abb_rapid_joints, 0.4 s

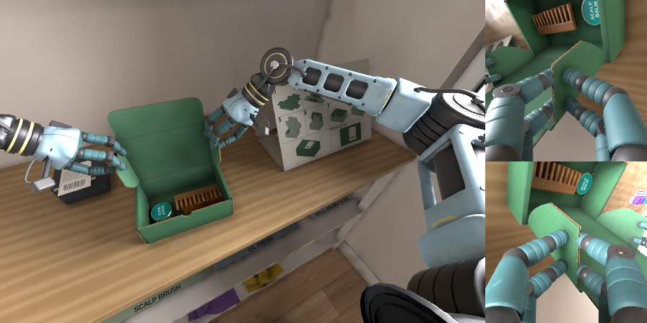R joints 98 53 -90 95 -59 62 110, 534 -113 192, 14 65 -75, -33 74 59, 0, tips 19 -5 130, 19 11 132, -19 11 132, -19 -6 130. L joints 93 54 -84 95 -62 65 112, 534 118 192, 15 -65 -75, 32 74 -59, 1, tips 19 4 130, 19 -13 132, -19 -12 132, -19 5 130. Torso joints 671. Base. Camera 130 -29 514, 66 -26 -71, -36 -93 0
T_ROB_R: MoveAbsJ [98.0,52.9,-90.3,94.5,-58.5,62.5,110.2], vmax, fine, tool0;
T_ROB_R: g_MoveTo 0.0;
T_ROB_R: Set_thumb [19.2,-4.5,129.8];
T_ROB_R: Set_index [18.6,11.3,132.5];
T_ROB_R: Set_middle [-18.6,11.0,131.8];
T_ROB_R: Set_ring [-18.6,-5.7,130.0];
T_ROB_L: MoveAbsJ [92.8,53.5,-83.5,95.0,-62.3,64.8,112.0], vmax, fine, tool0;
T_ROB_L: g_MoveTo 0.8;
T_ROB_L: Set_thumb [18.7,4.0,129.6];
T_ROB_L: Set_index [18.6,-13.0,131.8];
T_ROB_L: Set_middle [-18.6,-11.7,131.7];
T_ROB_L: Set_ring [-18.6,5.1,130.2];
Set_torso [670.9];
Set_base [0.0,0.0,0.0];

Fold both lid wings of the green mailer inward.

T_ROB_R: MoveAbsJ [97.1,68.9,-98.0,123.8,-89.7,31.2,138.5], vmax, fine, tool0;
T_ROB_R: Set_thumb [18.2,1.8,127.8];
T_ROB_R: Set_index [18.6,-6.1,123.9];
T_ROB_R: Set_middle [-18.6,-5.1,123.8];
T_ROB_R: Set_ring [-18.6,4.3,126.1];
T_ROB_L: MoveAbsJ [89.3,70.1,-89.6,124.3,-91.4,33.5,138.7], vmax, fine, tool0;
T_ROB_L: g_MoveTo 0.0;
T_ROB_L: Set_thumb [18.7,-1.2,127.7];
T_ROB_L: Set_index [18.6,2.8,124.3];
T_ROB_L: Set_middle [-18.6,3.0,124.8];
T_ROB_L: Set_ring [-18.6,-3.2,126.8];
Set_base [0.0,-0.1,0.0];
